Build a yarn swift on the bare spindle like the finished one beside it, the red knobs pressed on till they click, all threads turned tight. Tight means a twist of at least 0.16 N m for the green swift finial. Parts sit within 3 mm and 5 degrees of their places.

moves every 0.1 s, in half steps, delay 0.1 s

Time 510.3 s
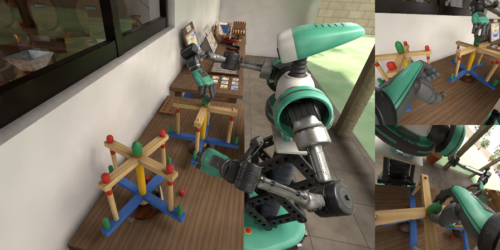C533 R528616483500600500570500429029t515525625i524569625m506568625r490540566l478539560e564594552 L530631394515576563585522453046t515484624i521422625m504423625r487422621l472420609e616638361

Rt501516496i499494499m500495498r500500497l501500497
Rt501519495i499492498m500492497
R502498499500516500500i499492498r500500497
R502498499499540498500i499491498m500491497r500500497l501501497
R500498500499570498500e526500569
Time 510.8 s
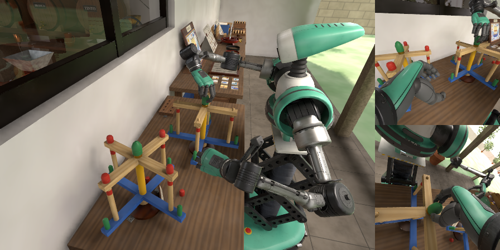C533 R528616483500600501566501425026t515527624i524569625m507568625r490540562l479539557e565594555 L530631394515576563585522453046t515484624i521422625m504423625r487422621l472420609e616638361

R500498500500600500500r500500497
R500498500501616502500r500501497l500500498
R500498500499622503500e555468584
R499498498498620501500r500501498l500500498
R499498498498616501500
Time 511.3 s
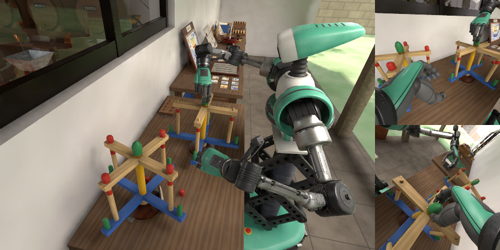C533 R528616484500600501469501405026t515527624i524568625m507568625r490541558l479540553e577588575 L531631394515576563585522453046t515484624i521422625m504423625r487422621l472420609e617637361

R499498498498612501500
R498498497498610501500t502518495m499492498r500501499l500501499e515432486
R498498497500612500500
R498498497500618500500e492426439
R496496498500614500500m500493497r499501499l500501499
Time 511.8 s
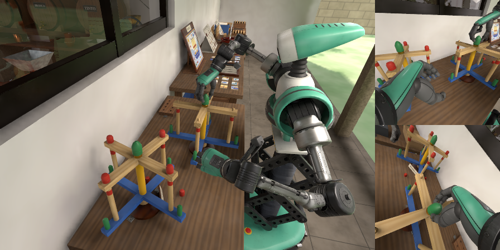C533 R528617484501600500406501465026t515526624i524568625m506567625r490542557l478541552e580571571 L531631394515576563585522453046t515484624i521422625m504423625r487422621l472420609e616638361

R497498499500594500500
R497498499500560500500t502512497i499496499m500495498r500501499
R497496499500508500500t501503500i500499500m500499500r501500500l500499500
R497496499502456499500t501499500i500501500m500501500r501499501l500499501e511510533
R498498501502414499500t501499500i500502500r500499501
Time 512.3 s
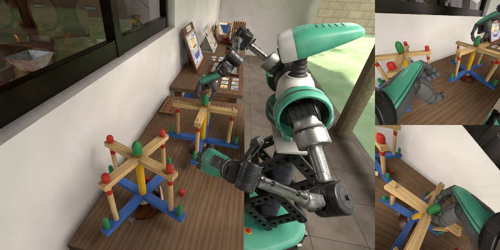C533 R528616483500600500401500513028t515525625i524567625m506568625r490542556l478541551e578566564 L530631394515576563585522453046t515484624i521422625m504423625r487422621l472420609e616638361

R499500503502390499500t499499499i500503500m500502500
R499502503499384498500t499499499i500504500m500503500
R498500501499386498500t499498500i500502500
R498500501499388498500
R498500501497388499500r500500501l501500501e470582493
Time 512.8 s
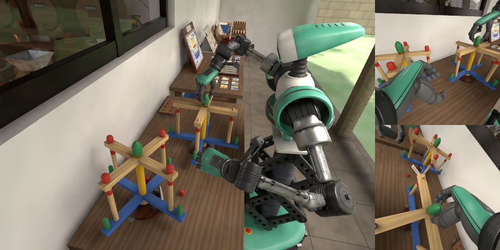C533 R528616483500600501439501420035t514521624i524571625m506571625r490541557l478541552e579583577 L530631394515576563585522453046t515484624i521422625m504423625r487422621l472420609e617638361

R500500500497384499500m500501500r500498503l501499504
R500502500499380498500i500501500r500499506l501499503
R500500500499378498500t501500500
R502502499499378498500t501503500i500499500m500499500r500500506l500499505e456506410
R503500498499396498500t501506500i500496500m500495500
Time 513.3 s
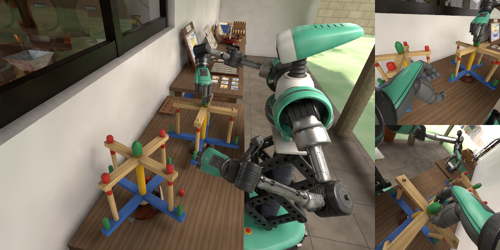C533 R528616484500600500530500405036t515521625i524572625m506572625r490540563l479540555e567595562 L530631394515576563585522453046t515484624i521422625m504423625r487422621l472420609e616638361

R502496499500424500500t500506500
R502502499500474500500i500496500m500495500
R500500500500526500500t500503499i499500500m501500500e510496527
R499500503502574499500t500511497i499497499m500498499r500501498l501501498
R499498503502604499500t502518495i499494498m500494497r500500497
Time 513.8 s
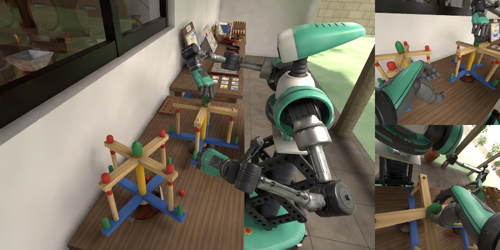C533 R528616483500600500554500416029t515524625i524569625m506569625r490540566l478539559e567594560 L530631394515576563585522453046t515484624i521422625m504423625r487422621l472420609e617638361

R501498502500618500500t502518495i499491498m499492497l501501497e550480591
R502498499501622502500i499490498m500492497r500500497
R501498497501618502500r500500497l500500498
R501498497498614501500l500500498e537442533
R501498497498612501500t503518495r500500497l500500498
